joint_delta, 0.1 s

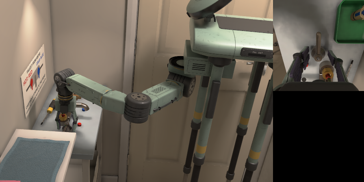R joints -67 97 89 99 83 90 53, 721 153 35, 0 0 -100, 100 9 0, 58. Torso joints 616. Camera 331 1394 954, 6 -87 -49, -99 -10 6

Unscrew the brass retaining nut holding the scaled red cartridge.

R504534463482461534507500
